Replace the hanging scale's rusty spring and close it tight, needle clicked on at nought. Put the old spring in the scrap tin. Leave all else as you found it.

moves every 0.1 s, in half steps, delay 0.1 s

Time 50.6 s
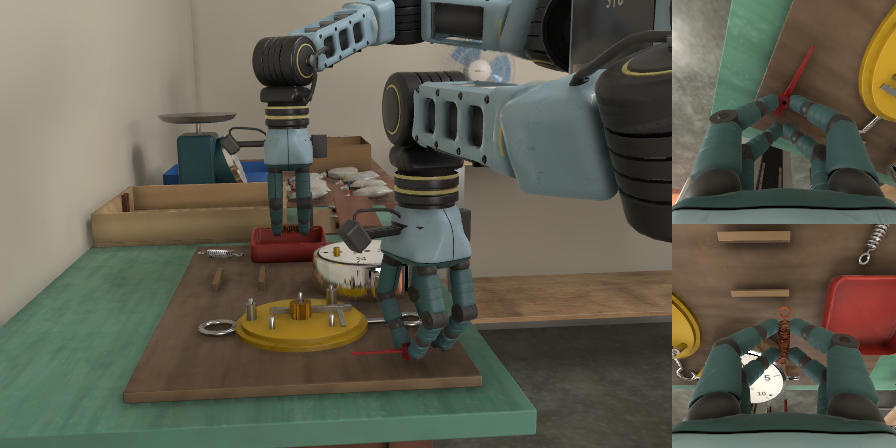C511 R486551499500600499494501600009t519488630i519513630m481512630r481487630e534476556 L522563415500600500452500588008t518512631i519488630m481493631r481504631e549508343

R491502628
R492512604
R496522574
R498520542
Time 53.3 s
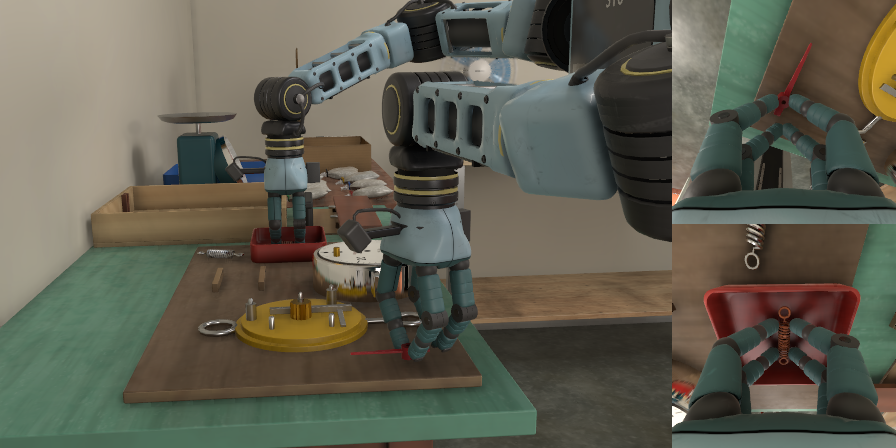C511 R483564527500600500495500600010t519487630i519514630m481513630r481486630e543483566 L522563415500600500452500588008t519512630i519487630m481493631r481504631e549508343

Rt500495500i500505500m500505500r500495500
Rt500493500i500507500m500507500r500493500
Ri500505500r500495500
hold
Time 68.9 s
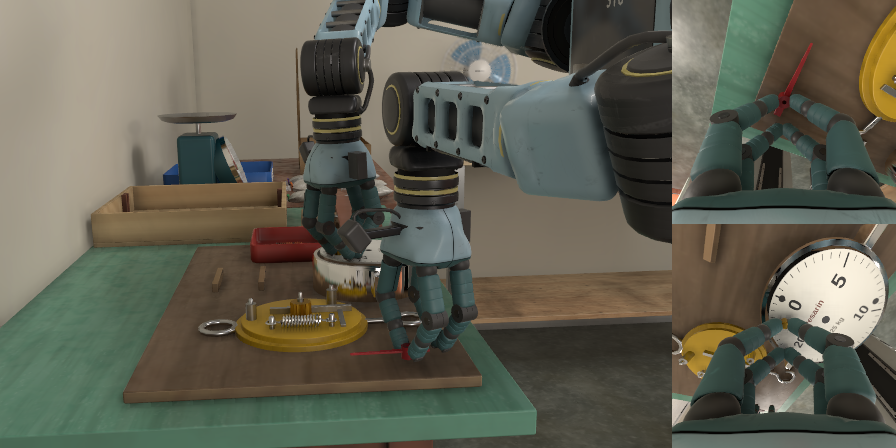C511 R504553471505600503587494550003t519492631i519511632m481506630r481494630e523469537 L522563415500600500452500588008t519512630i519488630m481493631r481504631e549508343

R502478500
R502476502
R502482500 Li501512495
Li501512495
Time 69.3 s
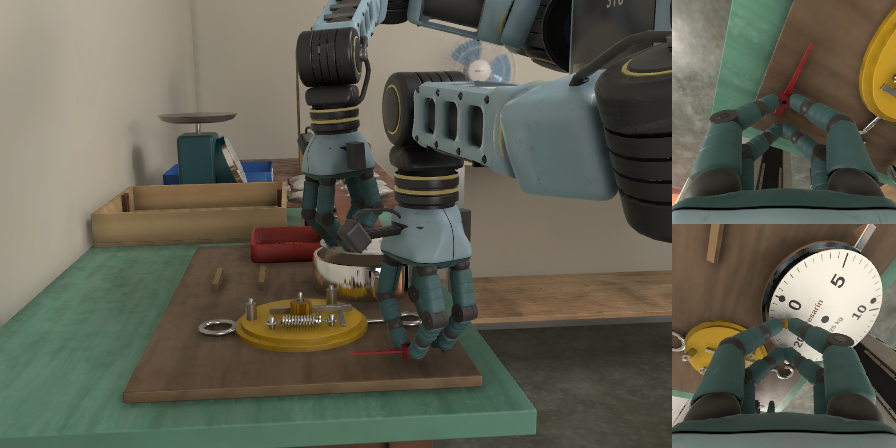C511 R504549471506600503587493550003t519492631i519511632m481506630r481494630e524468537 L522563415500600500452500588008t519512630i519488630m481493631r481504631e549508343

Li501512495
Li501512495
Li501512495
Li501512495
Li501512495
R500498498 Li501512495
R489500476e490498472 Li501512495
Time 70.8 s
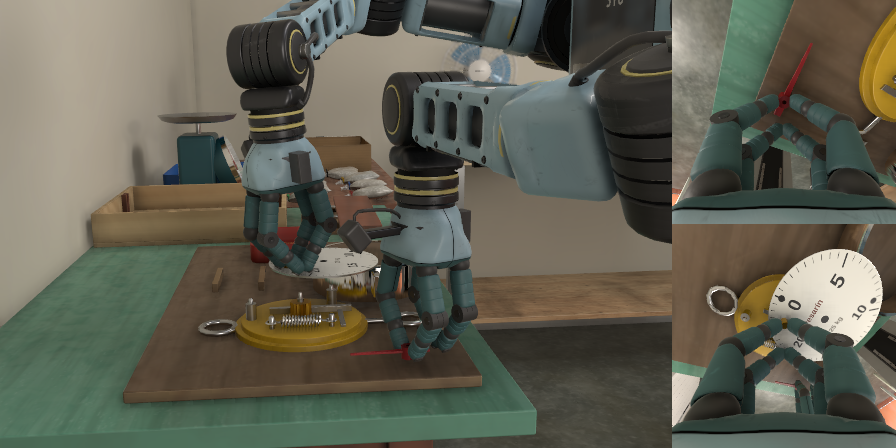C511 R488550442509599505586490550003t519491631i519511632m481506630r481494630e517474508 L522563415500600500452500588008t519512630i519488630m481493631r481504631e549508343

R471522442 Li502512495
R486520470 Li502512495
Li502512495
Li502512495
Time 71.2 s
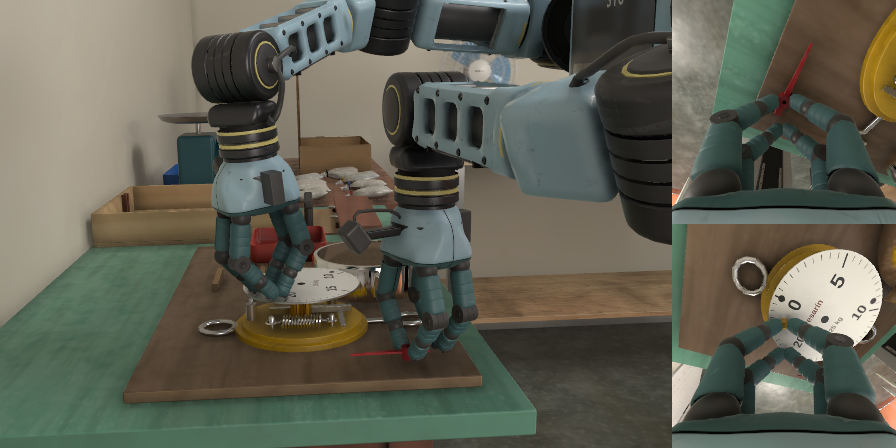C511 R483553431509599506586490550003t519491631i519511632m481506630r481494630e518481492 L522563415500600500452500588008t519512630i519488630m481493631r481504631e549508343

Li502512495
Li502512495
Li502512495
Li502512495
R502498502 Li502512495
Li502512495
Li502512495
Li502512495
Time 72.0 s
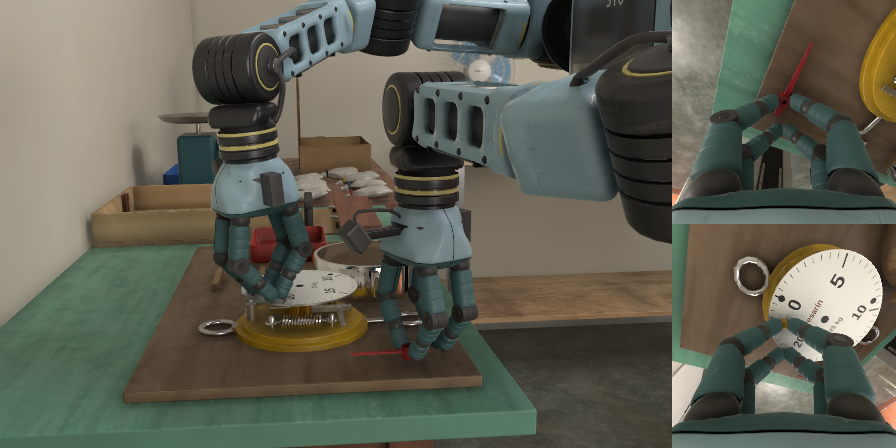C511 R483553431508600505586490550003t519491631i519511632m481506630r481494630e518481492 L522563415500600500452500588008t519512630i519488630m481493631r481504631e549508343

Li502512495
Li502512495
Li502512495
Li502512495
Li502512495
Li502512495
Li502512495
Li502512495
Li502512495
Li502512495
Li502512495
R501498504t500508497i500484492 Li502512495
Li502512495
Li502512495
Li502512495
Li502512495
Li502512495
R502502502 Li502512495
R504508503498502500500 Li502512495
R504512503 Li502512495
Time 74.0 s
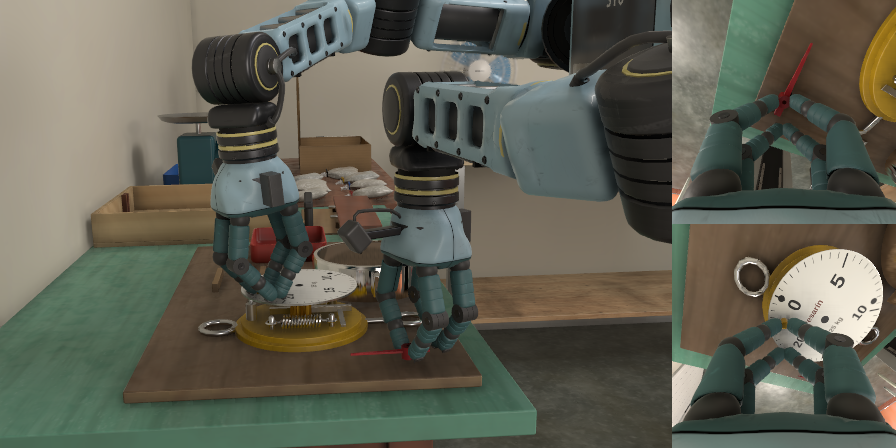C511 R483553432508600505586490550003t519491631i519510631m481506630r481494630e518481492 L522563415500600500452500588008t519512630i519488630m481493631r481504631e549508343

R504514503 Li502512495
R502512502 Li502512495
R502512502 Li502512495
R502508502500500502500 Li502512495
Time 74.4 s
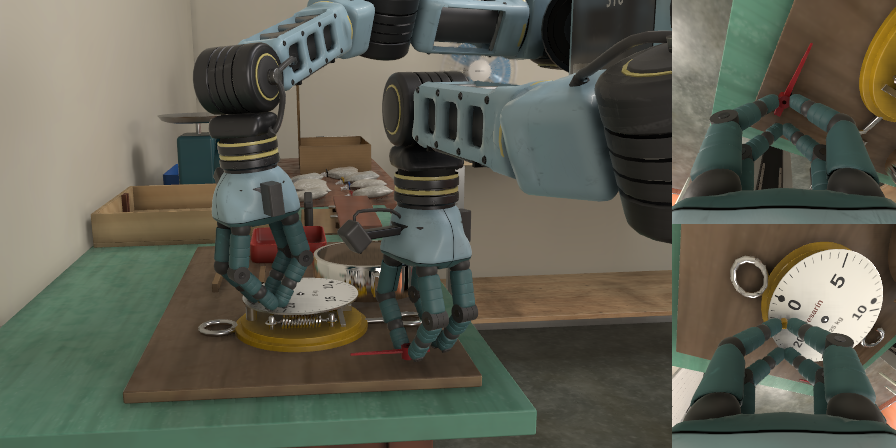C511 R483556432508600504586491550003t519491631i519510631m481506630r481494630e518482492 L522563415500600500452500588008t519512630i519488630m481493631r481504631e549508343

Li502512495
Li502512495
Li502512495
Li502512495
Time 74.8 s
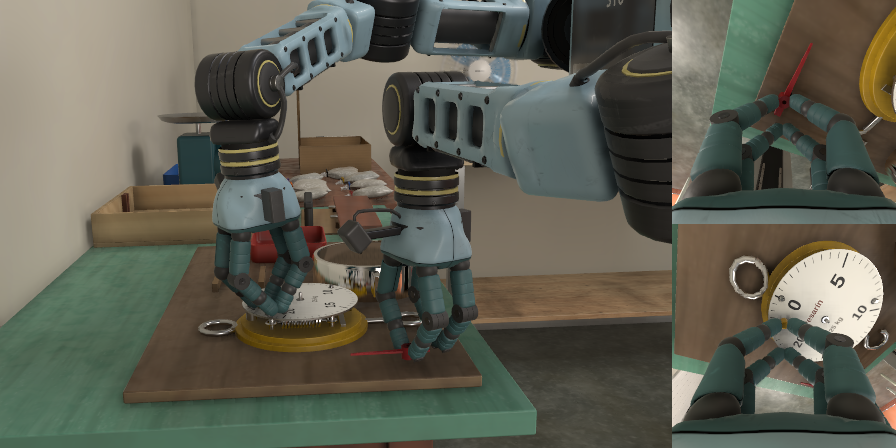C511 R483557432508600504586491550003t519491631i519510631m481506630r481494630e518483493 L522563415500600500452500588008t519512630i519488630m481493631r481504631e549508343

Li502512495
Li502512495
Li502512495
Li502512495
Li502512495
R504500503497500504500t500514494i500475486m500481489r500519489 Lt499486494i502521489m500521488r500479487
R504500503495500509500t500522488i500464475m500470479r500529479 Lt499478489i502532480m500531478r500469477
R504500503495500509500t500511495i500480490m500484491r500516491 Lt499476487i502535477m500534475r500466474
R504498503t500499500i500501500m500501500r500499500 Lt500477487i502535476r500466473
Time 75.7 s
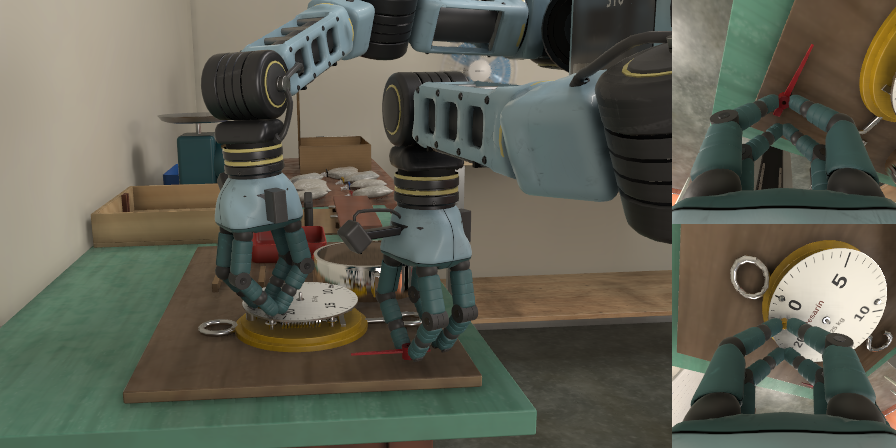C511 R483558432504600503587495550002t519492631i519510631m481505630r481495630e518482494 L522563415500600500452500588006t518511630i519488630m481494630r481504630e549508343

R502498502498500502500t500497500i500503500m500503500r500497500 Li502535476
R502500502t500496500i500505500m500505500r500495500 Li502535476
Rt500491500i500509500m500509501r500490501 Li501535476
Rt500491500m500509501 Li501535476
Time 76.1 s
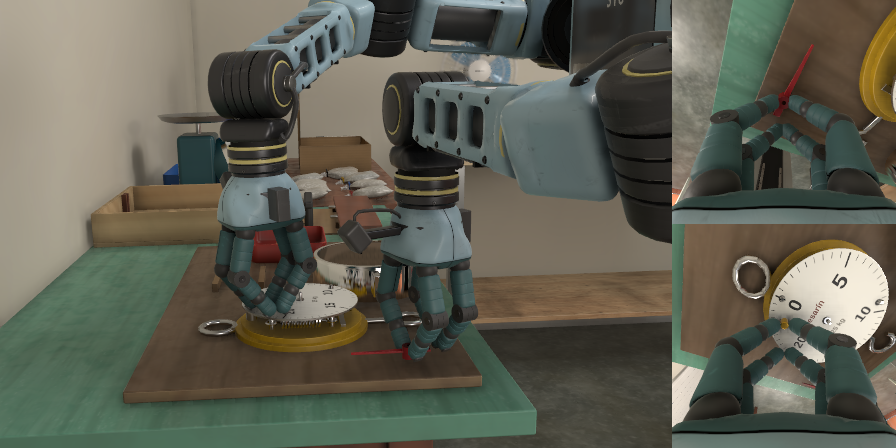C511 R483557432503600501587497550009t519488631i519513631m481509630r481491630e517481496 L522563415500600500452500588006t518511630i519488630m481494630r481503630e549508343

Rt500491500i500504500r500492501 Li501535476
Rt500497499m500504500 Li501535476
Rt500501500 Li501535476
hold
Rm500501500
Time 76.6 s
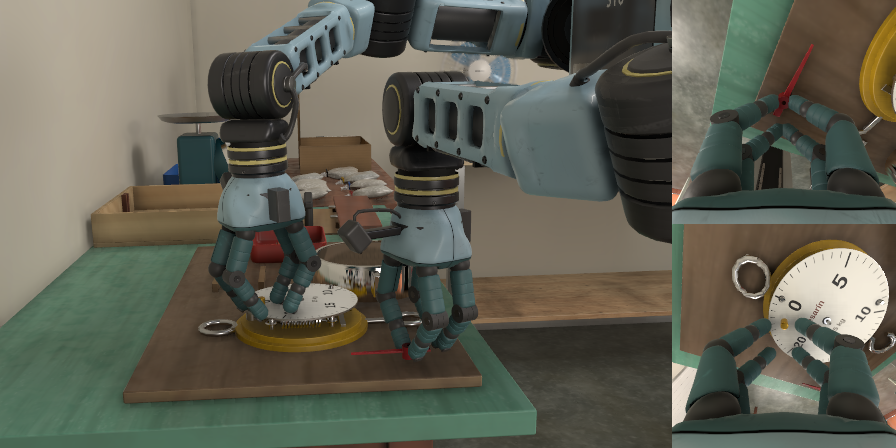C511 R483558432503600501587497550022t519480631i519519632m481517631r481482631e517481496 L522563415500600500452500588006t518511630i519488630m481494630r481503630e549508343

Rt500501500
R504482503
R504456503
R506434513496502499500t500495500i500504499m500505500r500495500 L502484502
R514426532492506497500 L502458502
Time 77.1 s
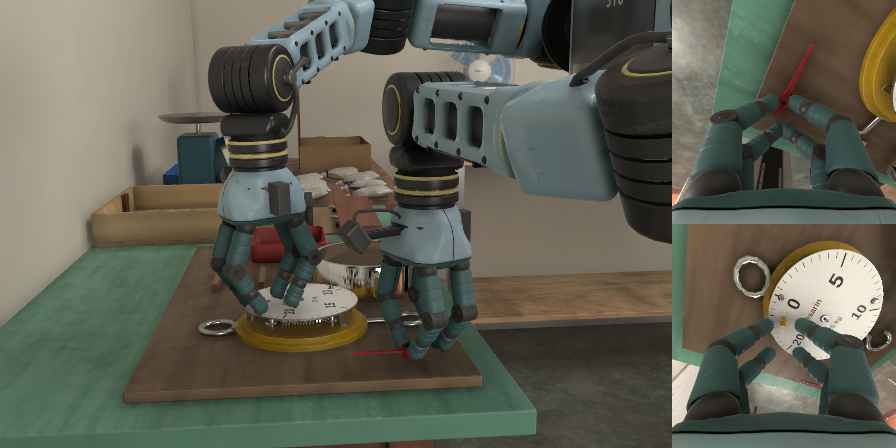C511 R483555432503600501587497550021t519482631i519519632m481518631r481482631e517480496 L522563415500600500452500588006t518511630i519488630m481494630r481503630e549508343

R524442564485512494500i500504500m500505500 L496436512
R534466591479516489500i500502500e503470632 L484430526
R542488611474520486500e514484655 L467444548500502500500
R547498619470522486500 L448468570
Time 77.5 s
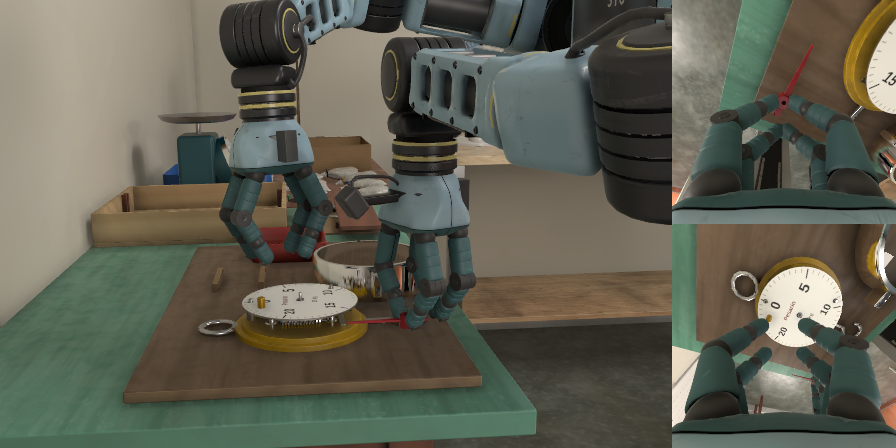C511 R487544440505600493589499545030t519477631i519523631m481523631r481478631e517472512 L521554416499600500452499588006t518511630i519488630m481494630r481503630e546505345

R549500620469522488500 L436486584500502500500
R551500620469522488500 L431496592500502500500
R551500620469522488500 L431500592
R551502618469522490500 L431500590500504502500
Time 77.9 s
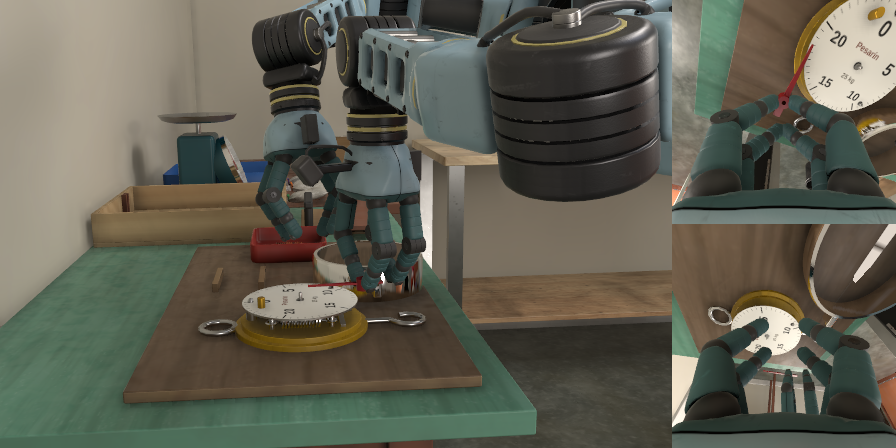C511 R496544464510595471595500531030t519477631i519523631m481523631r481477631e528474549 L509550432501600500453500588006t518511630i519488630m481494630r481503630e532505363

R551502618469520492500 L441506579
R551502618469520492500 L456516561500502502500
R549506616469522494500 L473520537
R548514611469522494500 L488516517
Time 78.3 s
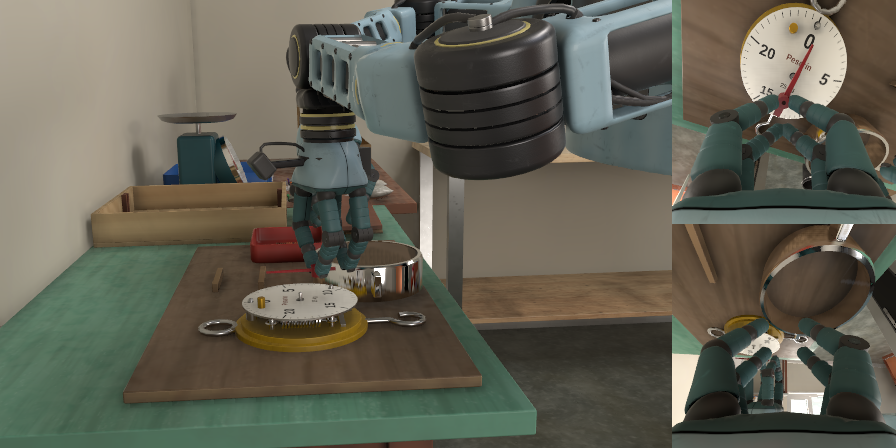C511 R504544485509587451598500518030t519477631i519523631m481523631r481477631e551483571 L499552446501600499455501589006t518511630i519488630m481494630r481503630e527504376

R540528590474518497500
R527544556484510498500
R513546526 L501500496
R505530509
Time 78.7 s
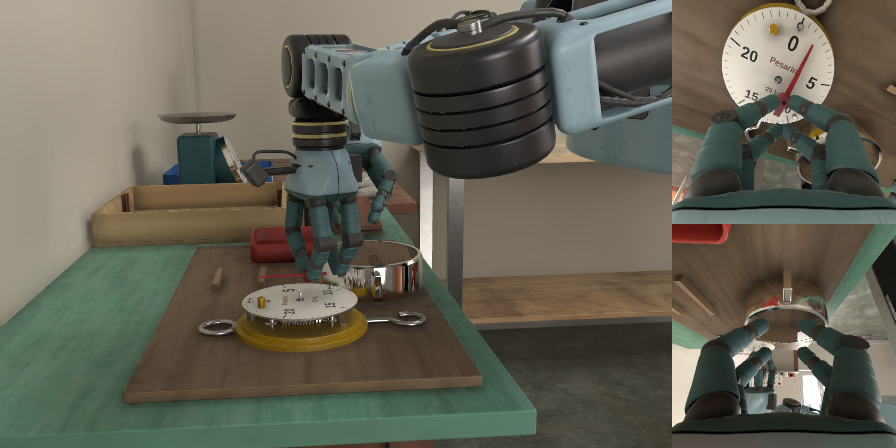C511 R510549499504579438600501508030t519477631i519523631m481523631r481477631e567488577 L498553447500600500455500589006t518511630i519488630m481494630r481503630e527505377

hold
hold
hold
hold
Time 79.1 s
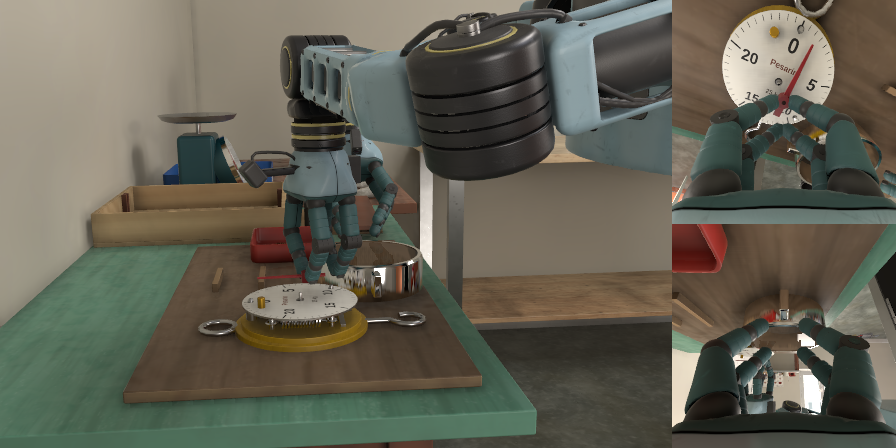C511 R510552500505579438600500508030t519477631i519523631m481523631r481477631e567488577 L497553447500600500455500589006t518511630i519488630m481494630r481503630e527505377

hold
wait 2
R503498496 L503498496
R503498494 L503498494
hold
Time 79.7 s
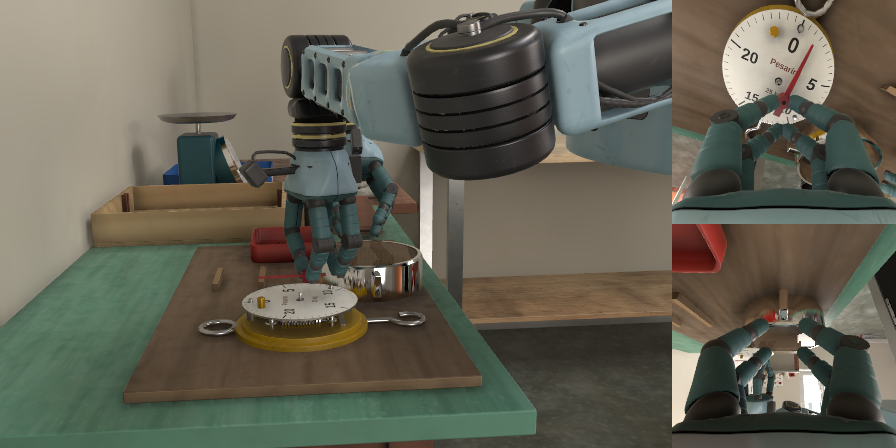C511 R510552500505579438600500508030t519477631i519523631m481523631r481477631e567488577 L497553447500600500455500589006t518511630i519488630m481494630r481503630e527505377

hold
hold
hold
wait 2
L493504491500498500500
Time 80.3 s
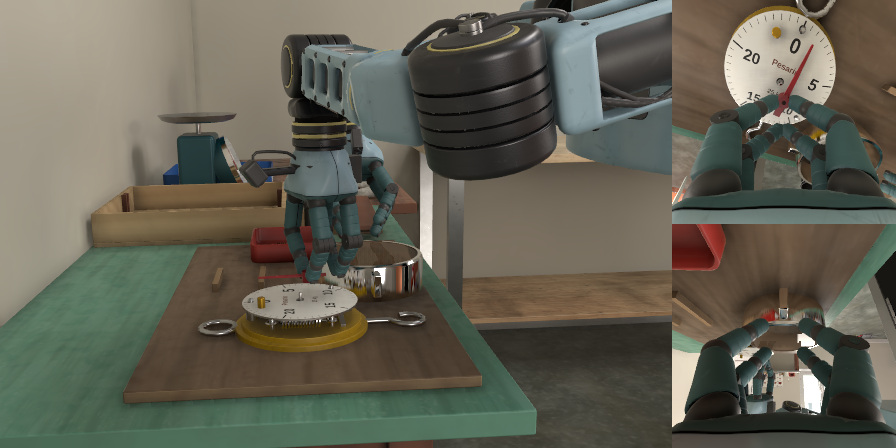C511 R510552499505579438600500508030t519477631i519523631m481523631r481477631e567488577 L497553446500600500455500589006t518511630i519488630m481494630r481503630e527505376

L486510484500496500500
L486510484
L493506489
L501506496
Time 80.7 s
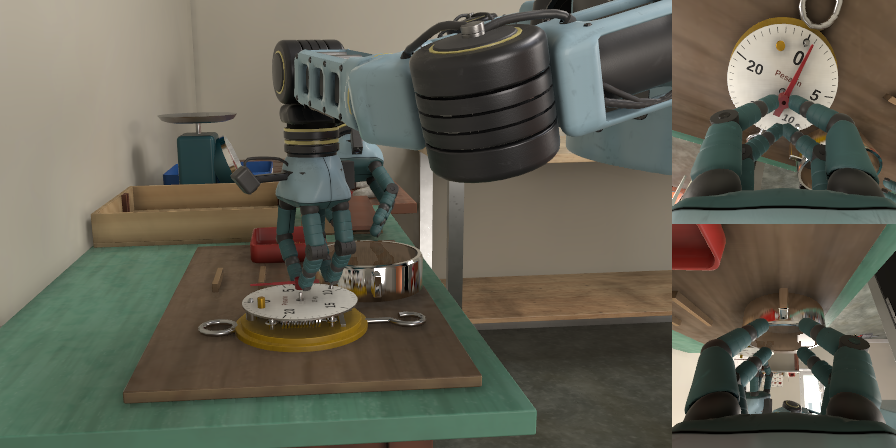C511 R510552499505579438600500508030t519477631i519523631m481523631r481477631e567488577 L495555445500600500453501588006t518511630i519488630m481494630r481503630e528505376

L502508498
L502510498
L502508498
L502506498t501478488i499535475
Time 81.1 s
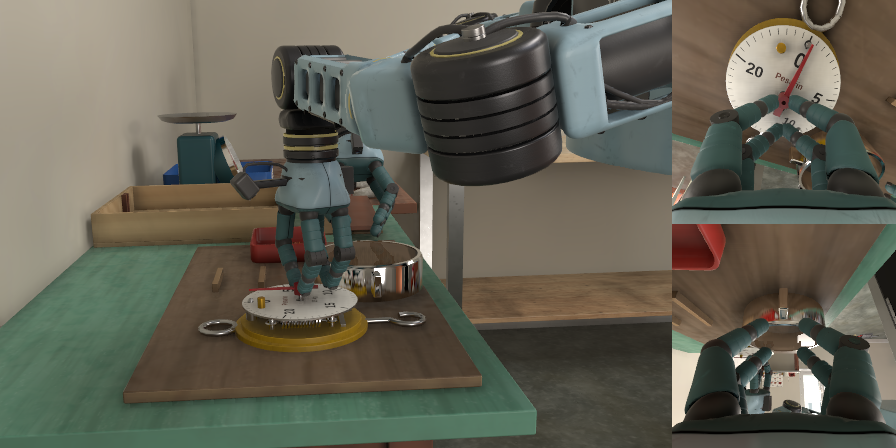C511 R510552499505579438600500508030t519477631i519523631m481523631r481477631e567488577 L495556444500600500453500588006t518511630i519488630m481494630r481503630e528506375

hold
hold
hold
L502504498502498498500
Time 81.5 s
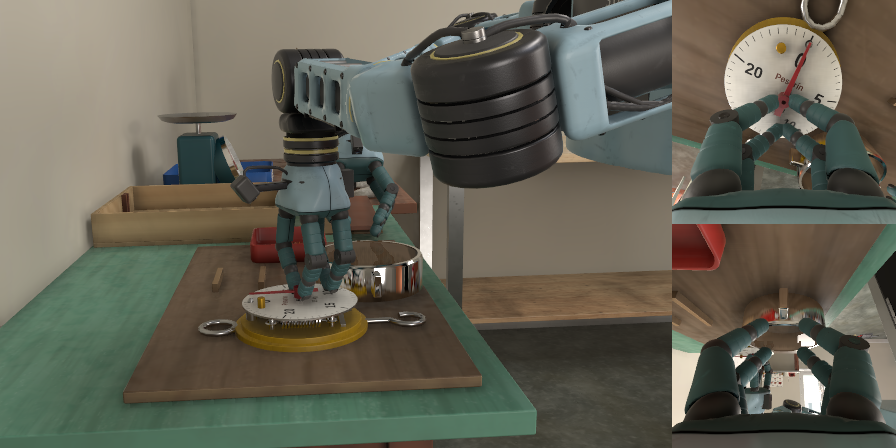C511 R510552499505579438600500508030t519477631i519523631m481523631r481477631e567488577 L495557444500600500453500588006t519511630i519488630m481494630r481503630e528506375

L500510498
L500514498503500496500
L500518498503500494500
hold
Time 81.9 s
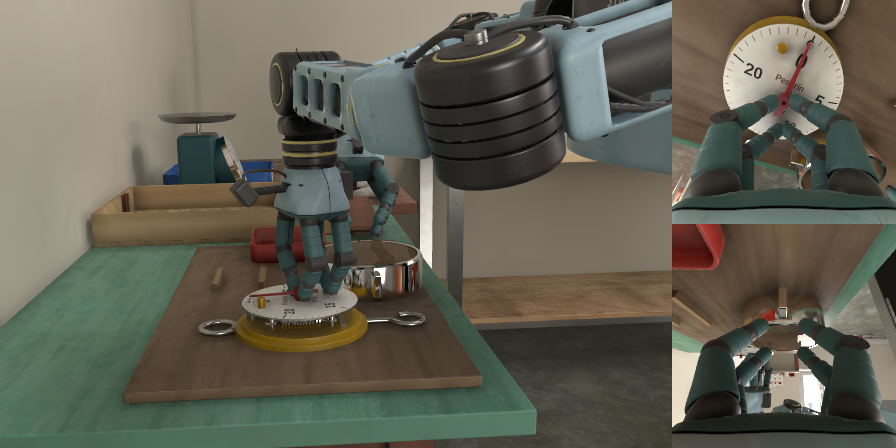C511 R511551499505579438600500508030t519477631i519523631m481523631r481477631e567488577 L495558444502600501453500588006t519511630i519489630m481494630r481503630e528507375

hold
R498500498 L502508498500500500500t499477487i500534478
L502502498500500502500
L502496498498500502500
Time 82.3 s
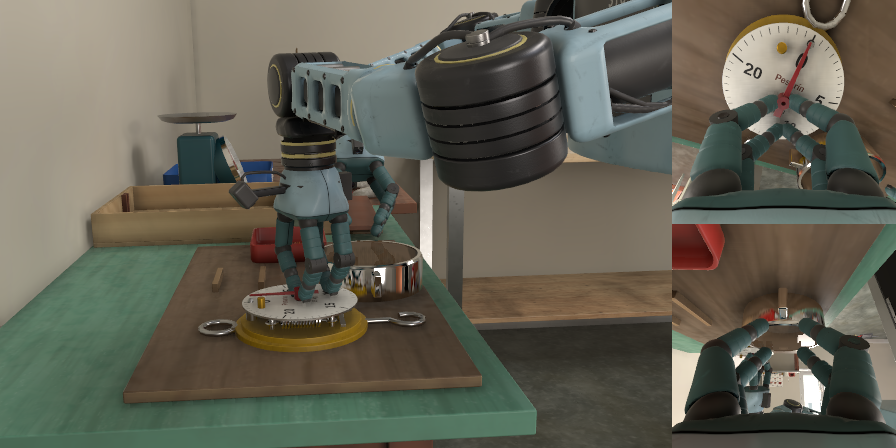C511 R510552499505579438600500508030t519477631i519523631m481523631r481477631e567488577 L495558444501600501452500588006t519510630i519488630m481494630r481503630e528507375

L502492498498500502500
hold
L502494498500502502500
hold
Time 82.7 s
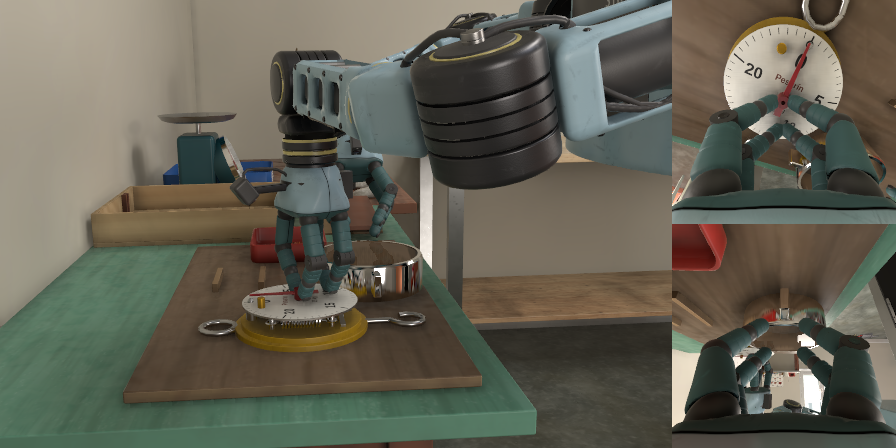C511 R510552499505579438600500508030t519477631i519523631m481523631r481477631e567488577 L495557444501600500452501588006t518510630i519488630m481494630r481503630e528506375

hold
L502498498
L502500498
L504500499497500506500
L504500499494500511500
L504498499494500515500
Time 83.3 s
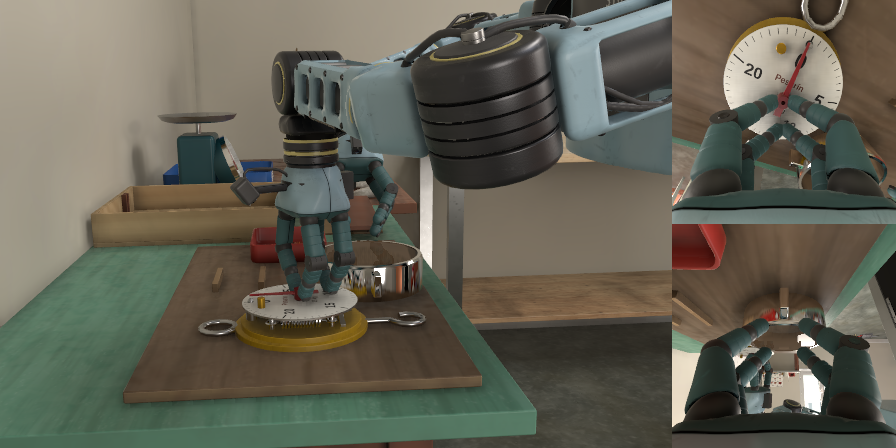C511 R510552499505579438600500508030t519477631i519523631m481523631r481477631e567488577 L495557444499600499453500588006t518510630i519488630m481494630r481503630e528506375

L504498499494500515500
L504498499492500515500i499535477r500467474
L504498499492500515500
L504500499492500515500
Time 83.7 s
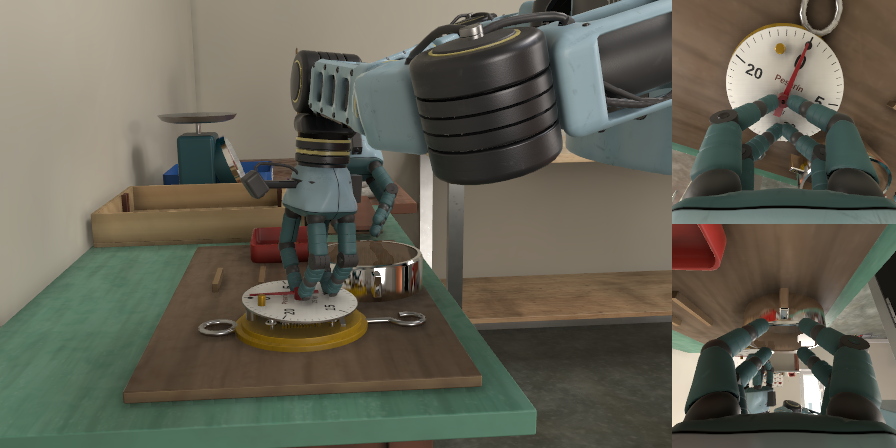C511 R510552499505579438600500508030t519477631i519523631m481523631r481477631e567488577 L495557444491599495453500588006t518510630i519488630m481494630r481503630e528505375

L502500498492500513500
L500498498500500500500t501478488i499535476m500534475
L498496498508500485500
L499494496513500476500
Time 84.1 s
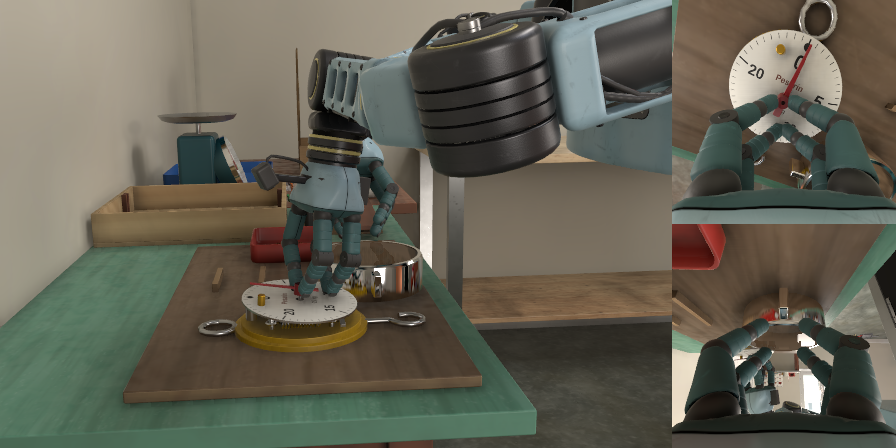C511 R510552499505579438600500508030t519477631i519523631m481523631r481477631e567488577 L495557444486599492453500588006t519510630i519488630m481494630r481503630e527505376

L499492496514500474500
L501494496511500481500
hold
L502498498
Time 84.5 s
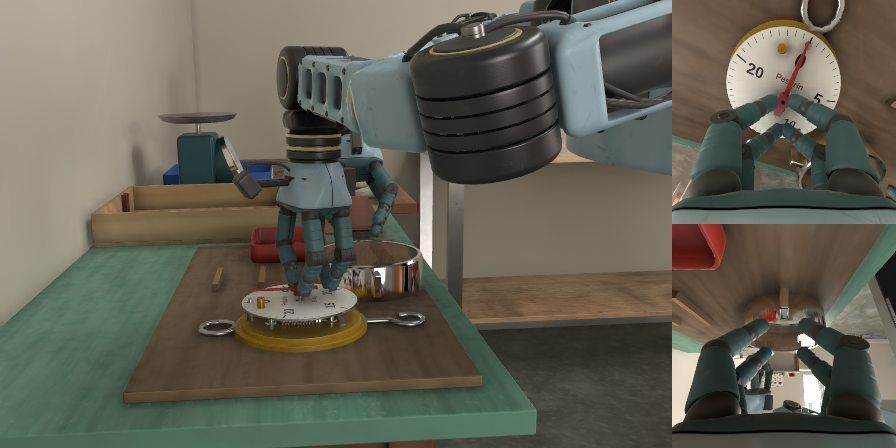C511 R510552499505579438600500508030t519477631i519523631m481523631r481477631e567488577 L495556444499600499453500588006t519510630i519488630m481494630r481503630e528505375

hold
hold
L504492501
L508484503500504500500
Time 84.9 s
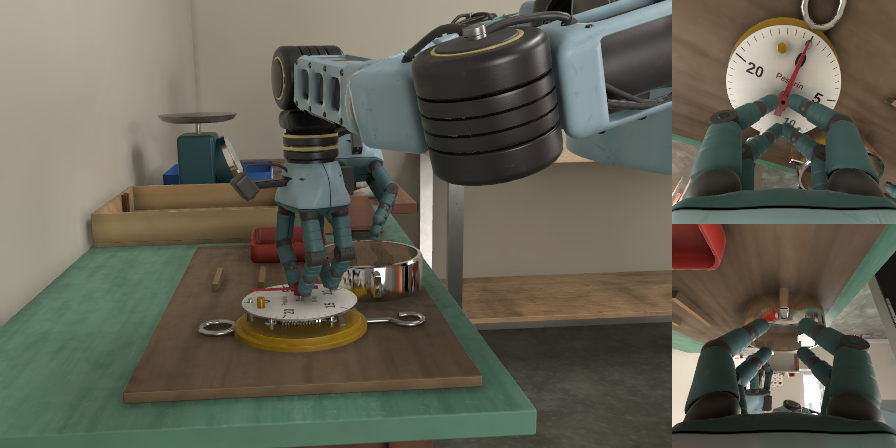C511 R510552499505579438600500508030t519477631i519523631m481523631r481477631e567488577 L495556444500600500453500588006t519510630i519488630m481494630r481503630e528505375

L513482508500508500500
L517486512500510500500
L515492510
L507496505500504500500
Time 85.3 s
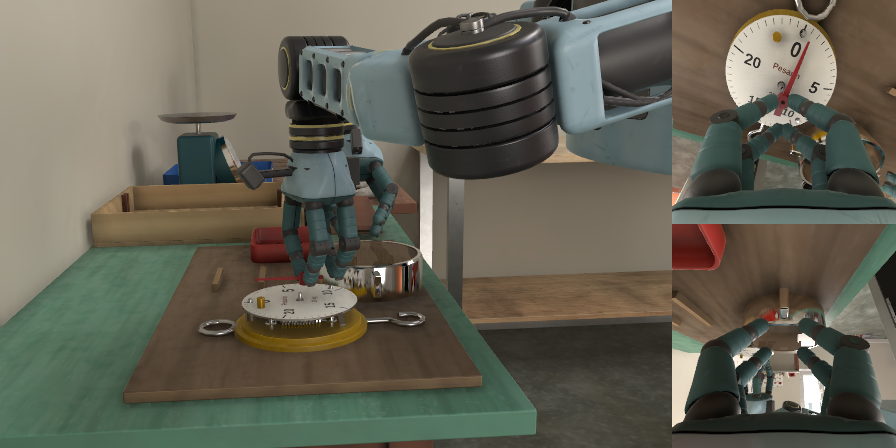C511 R510552499505579438600500508030t519477631i519523631m481523631r481477631e567488577 L497553446500600500457500590006t519510630i519488630m481494630r481503630e527505376

hold
hold
hold
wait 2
L495504489
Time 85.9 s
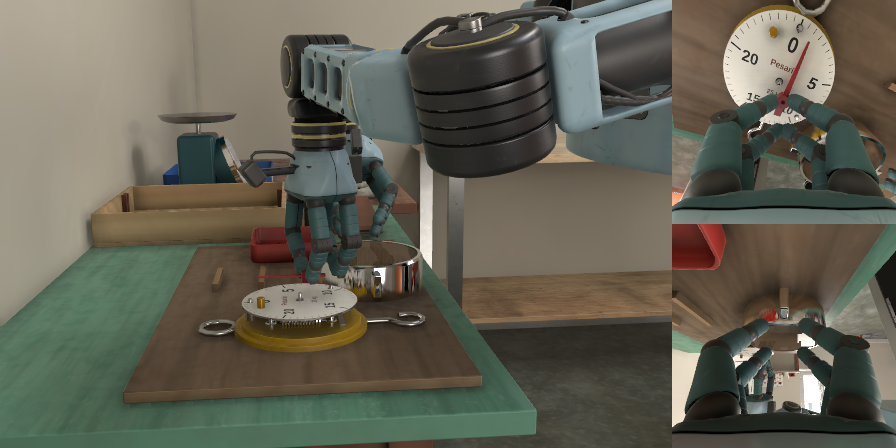C511 R510552499505579438600500508030t519477631i519523631m481523631r481477631e567488577 L497553447500600500458500591006t519510630i519488630m481494630r481503630e527504376

L488508482t499478488i499536475
L488510482
L493506489
L499506496
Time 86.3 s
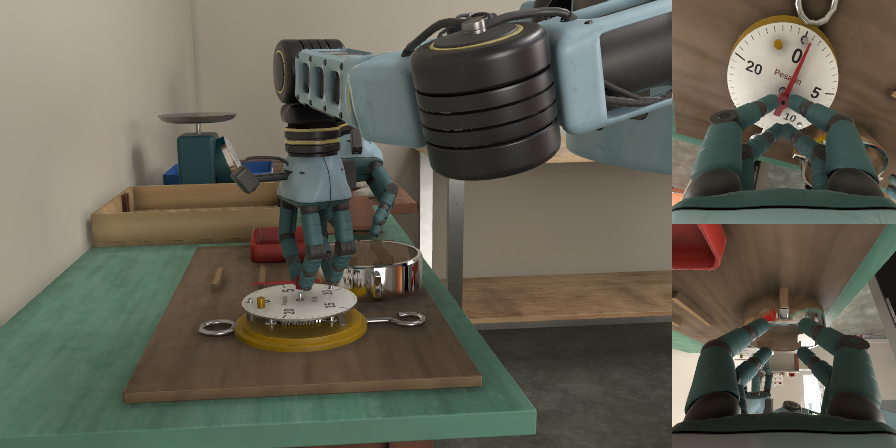C511 R510552499505579438600500508030t519477631i519523631m481523631r481477631e567488577 L496555444501600500458500591006t519510630i519488630m481494630r481503630e528505375

L502508498
L502510498
L502508498
L502506498
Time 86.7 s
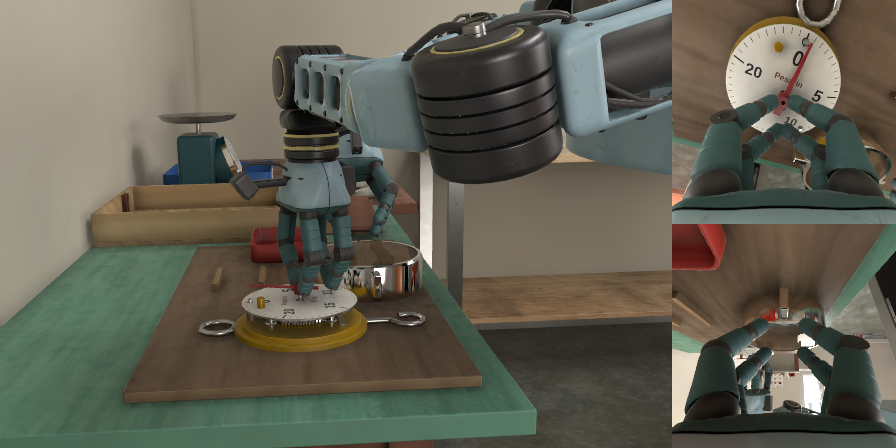C511 R510552499505579438600500508030t519477631i519523631m481523631r481477631e567488577 L495556444500600500458500591006t519510630i519488630m481494630r481503630e528505375

hold
hold
hold
L502504498502496500500i499536475
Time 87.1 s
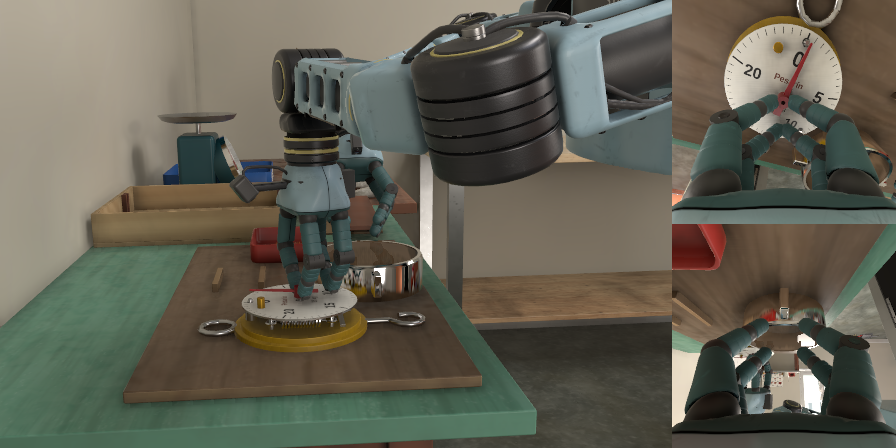C511 R510552499505579438600500508030t519477631i519523631m481523631r481477631e567488577 L495557444500600500458500591006t519510630i519488630m481494630r481503630e528506375

L502508498502492498500i499536475
L502514498503494496500i499536475
L502516498503496494500i499536475
L502516498i498535476
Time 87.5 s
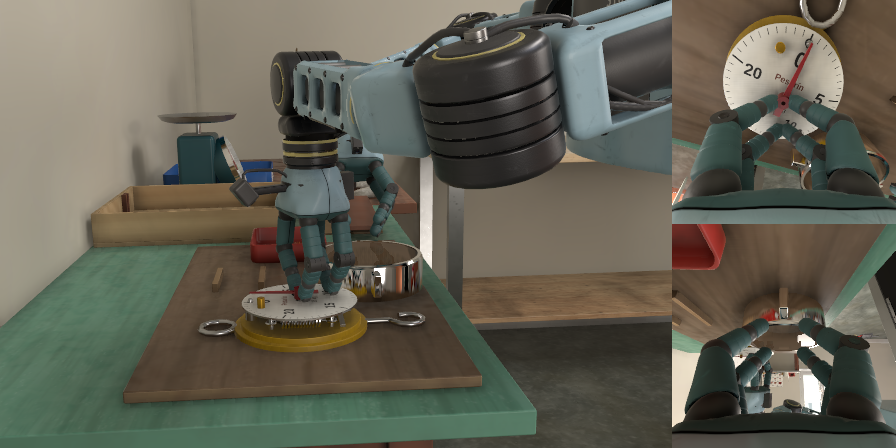C511 R510552499505579438600500508030t519477631i519523631m481523631r481477631e567488577 L495558444502600501454500589006t519510630i519488630m481494630r481503630e528506375

Li498535476
L502508498i498535476
L502502498498500500500t500477487i500534478
L504496501498500502500
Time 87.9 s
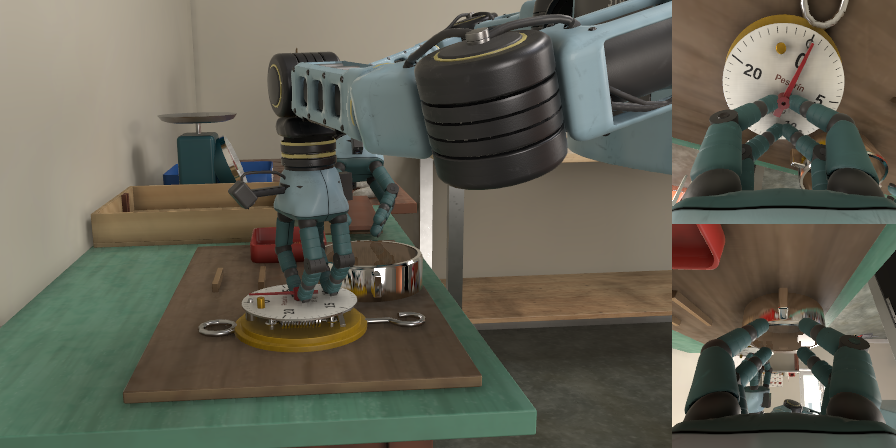C511 R510552499505579438600500508030t519477631i519523631m481523631r481477631e567488577 L495558444502600501454500589006t519510630i519488630m481494630r481503630e528506375

L504492501497500504500
L504492499
hold
hold
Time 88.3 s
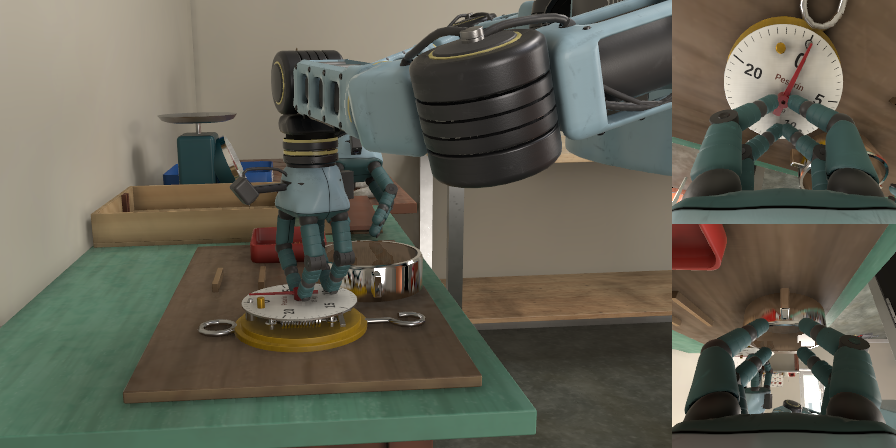C511 R510552499505579438600500508030t519477631i519523631m481523631r481477631e567488577 L495557444500600500454501589006t519510630i519488630m481494630r481503630e528506375

L504496499
R504498501500502500500 L502498498t500483491i500528484m500527483r500474482
Lt500494497i500510496m500510495r500490495
L502498498t500501500i500499500m500499500r500501500
Lt500503500i500497500m500497500r500503500
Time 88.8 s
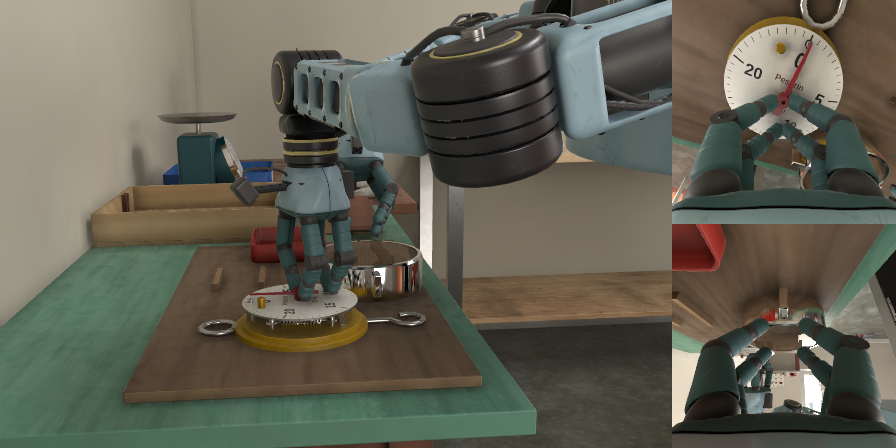C511 R510552499504579438600500507030t519477631i519523631m481523631r481477631e567488577 L495557444501600500454500589008t519512630i519487631m481493631r481504630e528506375

Lt500505500i500495500m500495500r500505500
Lt500509500i500491500m500490500r500513500
L502500498t500508501m500490500r500513500
Lt500504501i500497500
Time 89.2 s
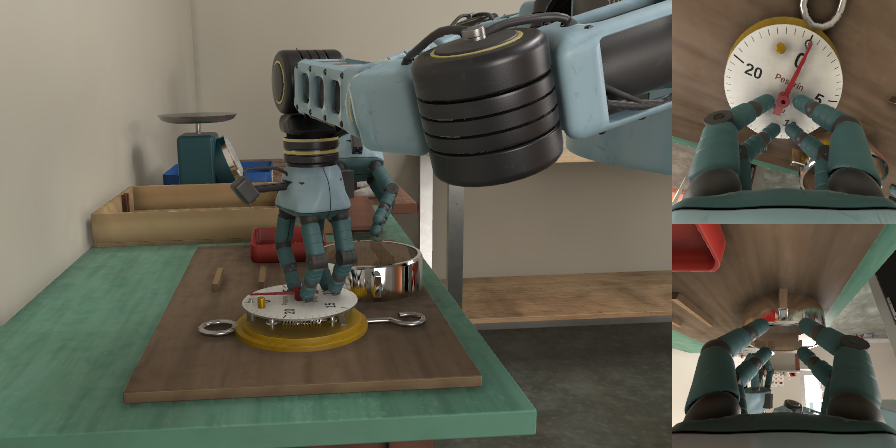C511 R510552499504579438600500507030t519477631i519523631m481523631r481477631e567488577 L495557444500600500454500589021t519518630i519481631m481486631r481512631e528506375

Lt500500501r500506500
hold
L502496498
L502478498
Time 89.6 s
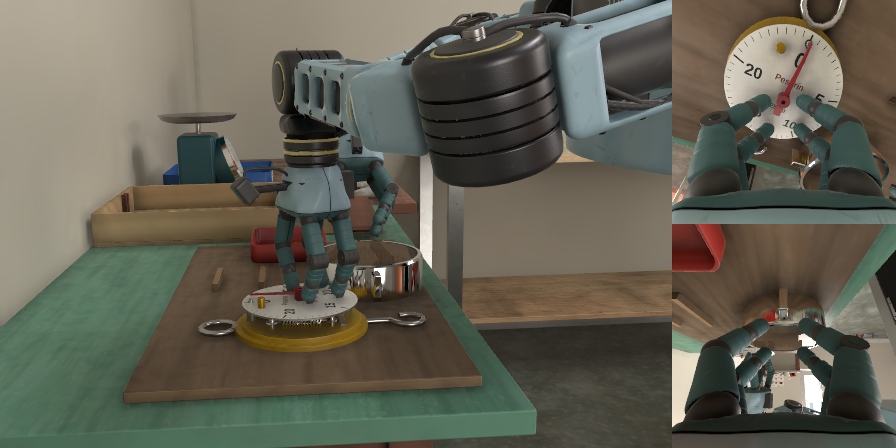C511 R510552499504579438600500507030t519477631i519523631m481523631r481477631e567488577 L495557444500600500454500589024t519520631i519479631m481481631r481520631e528506375

L504458501t500503500i500498500m500496500r500503500
L507442505503490496500
L514438514508478489500
L525454524517454478500
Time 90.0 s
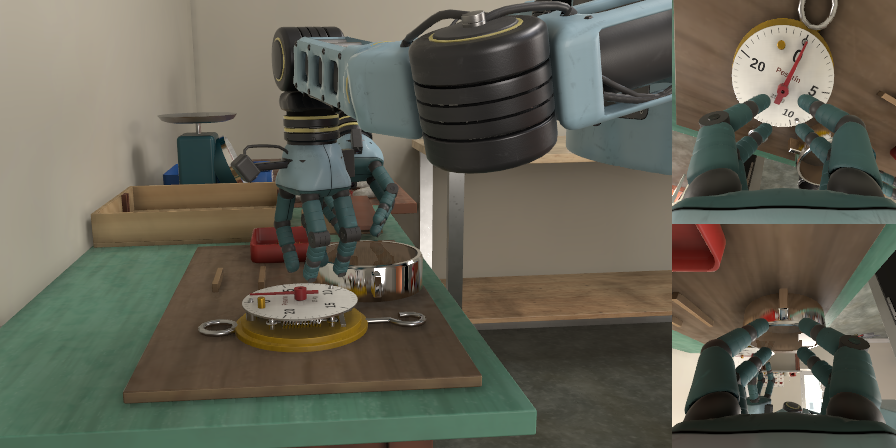C511 R510552499504579438600500507030t519477631i519523631m481523631r481477631e567488577 L496550445502600501451500587028t519522631i519478631m481478631r481522631e527503375

L534474531524434471500
L542492536533420468500
L545498538538416469500
L547500539542414473500
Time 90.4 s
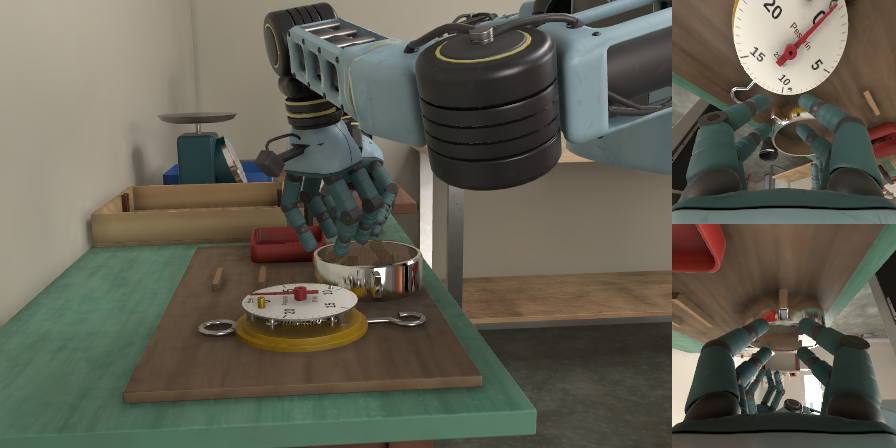C511 R510552499504579438600500507030t519477631i519523631m481523631r481477631e567488577 L502545451514597520420499561029t519523631i519477631m481477631r481523631e528506374

L547502539545414480500
L546506536548416486500e563568440
L540512532547422492500
L533526525535444497500
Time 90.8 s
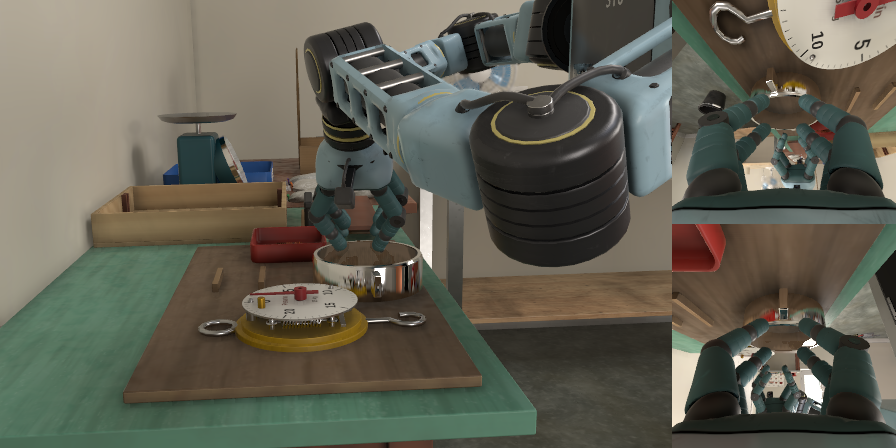C511 R510552499504579438600500507030t519477631i519523631m481523631r481477631e567488577 L510546460503584555400499506029t519523631i519477631m481477631r481523631e539519362

L524538517518470498500
L513532510
L506518503
hold
